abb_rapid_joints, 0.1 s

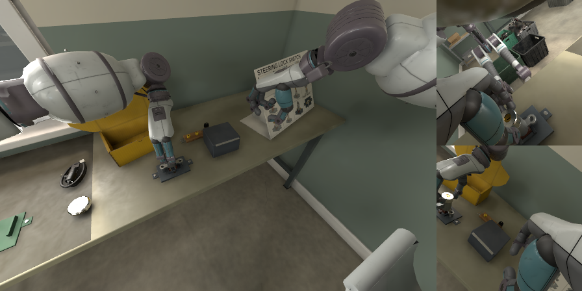R joints 142 93 -92 139 80 -68 35, 541 -348 202, 1 0 -100, 97 25 1, 13, tips 24 35 133, 26 82 135, 9 54 92. L joints 126 17 -93 86 124 -104 -116, 643 -45 92, -1 0 -100, 99 -15 -1, 33, tips 22 -31 153, 34 -84 154, 9 -84 155. Torso joints 283. Base. Camera 249 -37 484, 63 -32 -71, -46 -89 0
T_ROB_R: MoveAbsJ [142.2,92.7,-92.1,138.8,79.7,-68.3,34.7], vmax, fine, tool0;
T_ROB_R: g_MoveTo 12.8;
T_ROB_R: Set_thumb [24.2,34.9,133.2];
T_ROB_R: Set_index [25.7,81.7,135.4];
T_ROB_R: Set_middle [8.8,54.3,92.4];
T_ROB_L: MoveAbsJ [126.1,17.0,-93.3,86.2,123.6,-104.3,-116.0], vmax, fine, tool0;
T_ROB_L: g_MoveTo 32.9;
T_ROB_L: Set_thumb [21.8,-30.7,153.1];
T_ROB_L: Set_index [33.7,-84.0,154.2];
T_ROB_L: Set_middle [8.9,-84.0,154.6];
Set_torso [282.8];
Set_base [0.0,0.0,0.0];

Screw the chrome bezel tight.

T_ROB_R: MoveAbsJ [142.2,92.6,-92.1,138.9,79.6,-68.4,34.8], vmax, fine, tool0;
T_ROB_R: Set_thumb [24.3,34.2,133.1];
T_ROB_R: Set_index [25.5,82.1,135.0];
T_ROB_R: Set_middle [8.8,54.2,91.9];
T_ROB_L: MoveAbsJ [126.9,19.2,-94.3,87.4,126.0,-98.3,-109.1], vmax, fine, tool0;
T_ROB_L: g_MoveTo 36.9;
T_ROB_L: Set_thumb [21.8,-28.7,153.1];
T_ROB_L: Set_index [33.7,-87.0,154.2];
T_ROB_L: Set_middle [8.9,-87.0,154.6];
Set_base [0.0,-0.1,0.0];
